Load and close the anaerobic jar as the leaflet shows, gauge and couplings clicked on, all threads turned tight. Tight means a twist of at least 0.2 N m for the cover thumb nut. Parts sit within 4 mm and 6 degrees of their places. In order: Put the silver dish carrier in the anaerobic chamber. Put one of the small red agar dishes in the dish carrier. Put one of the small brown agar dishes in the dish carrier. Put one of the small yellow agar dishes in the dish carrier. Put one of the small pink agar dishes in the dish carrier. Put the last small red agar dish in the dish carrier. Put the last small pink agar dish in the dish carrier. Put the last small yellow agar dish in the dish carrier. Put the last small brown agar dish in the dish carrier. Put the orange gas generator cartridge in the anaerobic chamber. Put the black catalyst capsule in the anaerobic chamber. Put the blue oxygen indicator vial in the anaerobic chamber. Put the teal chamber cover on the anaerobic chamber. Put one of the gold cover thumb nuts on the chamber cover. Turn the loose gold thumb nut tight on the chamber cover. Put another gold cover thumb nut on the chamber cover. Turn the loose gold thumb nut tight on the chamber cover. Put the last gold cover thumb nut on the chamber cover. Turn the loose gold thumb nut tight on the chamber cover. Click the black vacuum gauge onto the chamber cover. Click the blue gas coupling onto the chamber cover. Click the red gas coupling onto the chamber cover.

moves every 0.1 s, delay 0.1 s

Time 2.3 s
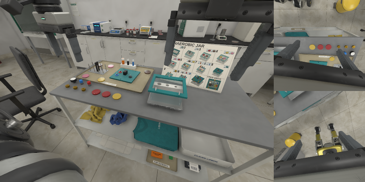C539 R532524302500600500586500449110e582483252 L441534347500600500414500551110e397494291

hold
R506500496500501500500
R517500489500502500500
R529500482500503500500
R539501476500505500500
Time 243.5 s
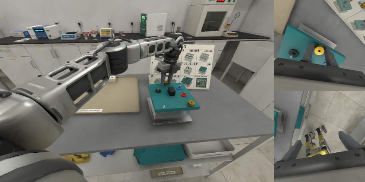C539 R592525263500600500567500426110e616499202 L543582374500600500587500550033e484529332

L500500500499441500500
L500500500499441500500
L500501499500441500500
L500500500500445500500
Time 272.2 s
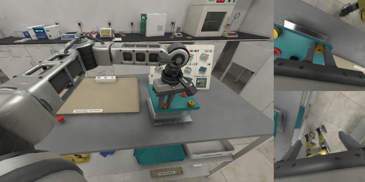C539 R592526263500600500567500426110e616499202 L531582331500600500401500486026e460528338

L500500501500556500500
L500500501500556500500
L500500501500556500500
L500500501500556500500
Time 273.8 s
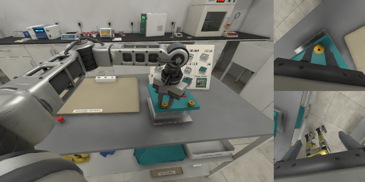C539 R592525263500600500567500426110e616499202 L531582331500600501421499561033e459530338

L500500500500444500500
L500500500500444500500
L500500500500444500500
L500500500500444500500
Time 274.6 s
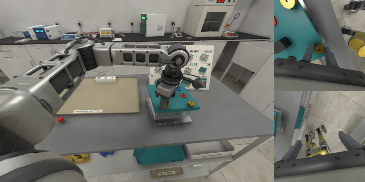C539 R592526263500600500567500426110e616499201 L531583331499600500447500415033e460529338

L500500500500444500500e498497500
L500500500500444499500
L500500500500444500500
L500500500500444500500
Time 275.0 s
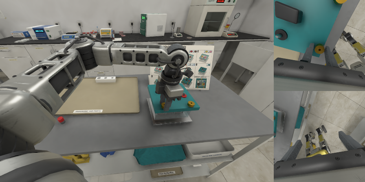C539 R592526263500600500567500426110e616499201 L531583331500600500528500404033e459528338

L500500500500444500500e501495499
L500500500500444500500
L500500500500444500500
L501500500500445500500
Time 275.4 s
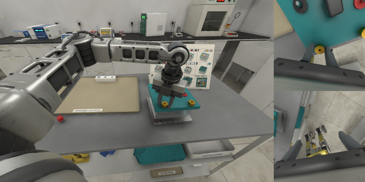C539 R592525263500600500567500426110e616499202 L531581331500600499590500457033e459525337

L500500500500445500500
L500500500500444500500
L500500500500444500500
L500500500500444500500
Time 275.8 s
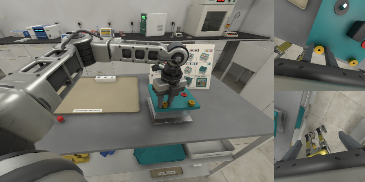C539 R592525263500600500567500426110e616499202 L531581331501600499592500538033e459525337

L500500500500444500500
L500500500500448500500e499495500
L500500500500468500500
L500500500500488500500
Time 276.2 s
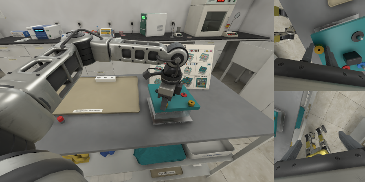C539 R592525263500600500567500426110e616499201 L531582331501600500545500589033e459524337

hold
hold
L500500500500524500489
L500500500500547500500
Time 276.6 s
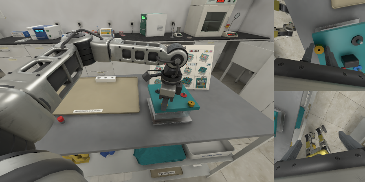C539 R592526263500600500567500426110e616499201 L531582331501600500539500592033e459524337

L500500500500555500500
L500500500500556500500
L500500500500556500500
L500500500500556500494
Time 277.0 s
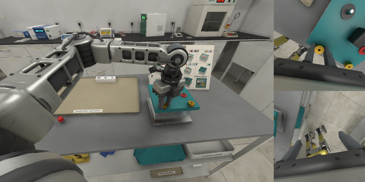C539 R592526263500600500567500426110e616499201 L531582331501600499590500544026e459526338

L500500500500556500500
L500500500500556500500e500500500
L500500500500556500500
L500500500500556500500
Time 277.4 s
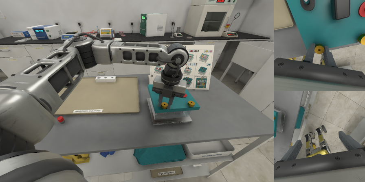C539 R592526263500600500567500426110e616499201 L531582331500600499588500453026e459527338

L499500500500556500500
L499500500500556500500
L499500500500556500500
L499500501500556500500
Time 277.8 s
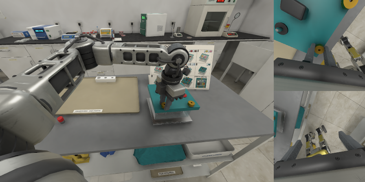C539 R592526263500600500567500426110e616499201 L531582331499600500524500403026e460528338

L499500501500556500500e499500500
L499500501500556500500
L499500501500556500500
L500500501500556500500
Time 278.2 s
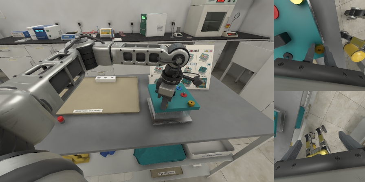C539 R592526263500600500567500426110e616499202 L531582331499600500443500418026e460528338

L500501501500556500500
L500501501500556500500
L500501501500556500500e498499500
L500501501500556500500
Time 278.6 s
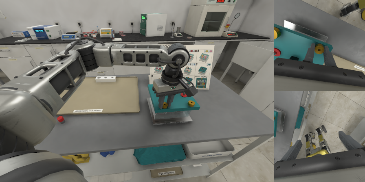C539 R592526263500600500567500426110e616499202 L531582331500600501401500487026e460529338

L500501501500556500500
L500501501500556500500
L500501501500556500500
L500501501500555500500
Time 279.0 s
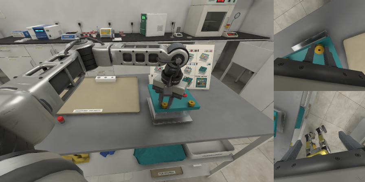C539 R592525263500600500567500426110e616499202 L531582331500600501424500565026e459529338

L500501501500555500500
L500501501500552500500
L500501501500533500500
L500501501500512500500
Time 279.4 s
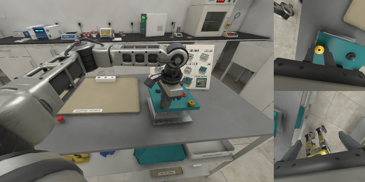C539 R592525263500600500567500426110e616499202 L531582331501600500491500600026e459530338

hold
hold
L500501501500475500510e499497500
L500501501500451500507
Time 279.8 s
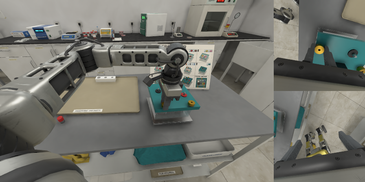C539 R592525263500600500567500426110e616499202 L531582331501600500491500600029e459531338

L500500500500442500500
L500500499500442500500
L500500499500442500500e499497500
L500500500500442500500
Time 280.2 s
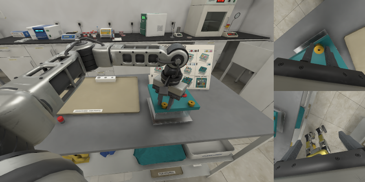C539 R592526263500600500567500426110e616499202 L531582331500600501426499567033e459530338

L500499500500442500500
L500500500500442499500
L500500500500442499500
L500500500500442500500e499497500
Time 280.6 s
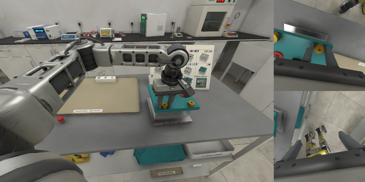C539 R592526263500600500567500426110e616499201 L531583331500600501403500476033e459529338

L500500500500442500500
L500500500500442500500
L500500500500441500500
L500500500500441500500e499497500
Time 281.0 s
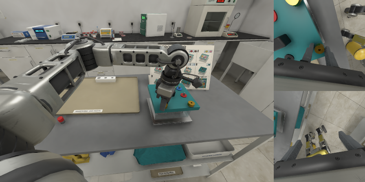C539 R592526263500600500567500426110e616499201 L531583331499600500456500410033e460529338

L501500500500442500500
L500500500500442500500
L500500500500442500500
L500500500500442500500e500495499
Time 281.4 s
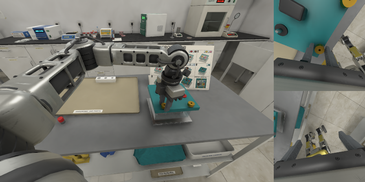C539 R592527263500600500567500426110e616499201 L531583331499600500531500405033e460529338

L500500500500442500500
L500500500500442500500
L500499500500442500500
L500500500500445500500
